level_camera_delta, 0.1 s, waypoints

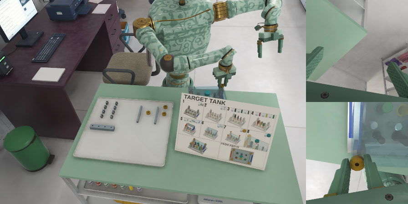R 312 940 982, 2 100 0, -97 2 -24, 24. L 574 824 1088, 10 92 -37, 96 0 28, 110. Base. Camera 1056, -6 73 68, 100 8 0

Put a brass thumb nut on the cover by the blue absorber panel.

R500501500500602500476 L499500499500500500500 B500500500
